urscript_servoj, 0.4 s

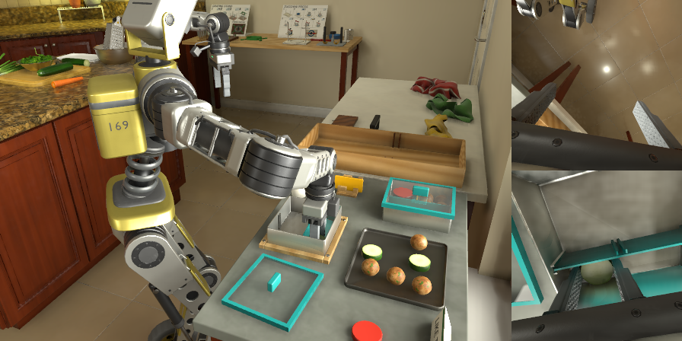R joints 87 73 -112 120 -104 69 -88, 342 -309 26, 0 -1 -100, 67 74 0, 44. L joints 0 110 18 136 -63 87 -132, 274 296 250, 0 0 -100, 0 100 0, 110. Torso joints 420. Base. Camera -46 -1061 637, 27 85 -45, 95 -32 -4
servoj([1.5218, 1.2717, -1.9551, 2.1002, -1.8175, 1.2119, -1.5285]) # right
rq_move(153) # right
servoj([0.0050, 1.9276, 0.3101, 2.3686, -1.1020, 1.5231, -2.2996]) # left
rq_move(0) # left
set_torso([0.420])
set_base([0.000, 0.000, 0.0000])

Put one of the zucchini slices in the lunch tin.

servoj([1.5199, 1.2710, -1.9537, 2.0991, -1.8176, 1.2118, -1.5203]) # right
rq_move(118) # right
servoj([0.0035, 1.9283, 0.3096, 2.3688, -1.1023, 1.5219, -2.2995]) # left
set_base([0.000, 0.000, 0.0001])
